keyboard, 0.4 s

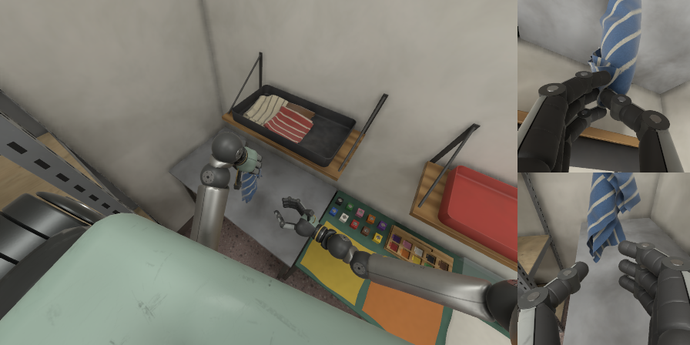R 91 678 310, -73 20 66, 66 -4 75, 34, tips 0 -27 145, 23 25 147, 0 25 147, -23 25 147. L -29 545 420, 21 87 44, -96 9 28, 0, tips 0 5 143, 23 -2 144, 0 -11 147, -23 -2 144. Base. Head 23 54. Camera 913, 0 81 58, 100 0 0

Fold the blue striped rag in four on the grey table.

R> a7 f10 w1 e1 j1 z8 thumb 0 -4 0 index 0 4 0 middle 0 3 0 ring 0 4 0 L> d2 r3 k1 q6 l4
